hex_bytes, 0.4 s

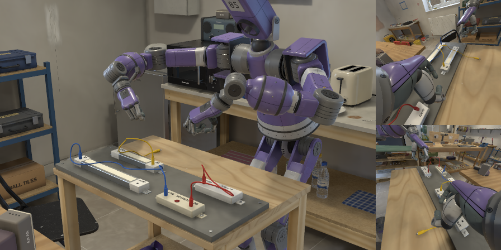R -175 539 1747, 47 88 4, 9 0 -100, 12, tips 18 28 106, 17 66 108, 6 43 74, -10 40 66. L 35 522 1517, 0 95 32, 100 -1 4, 12, tips 18 -28 107, 17 -66 108, 6 -43 74, -10 -40 66. Base. Camera 689, 0 31 95, 100 1 0

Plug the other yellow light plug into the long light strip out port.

8517F173F66680BAF6DFD800800800800800800800800800800800800AFA68C9636BF89EB11DEA800800800800800800800800800800800800800800800
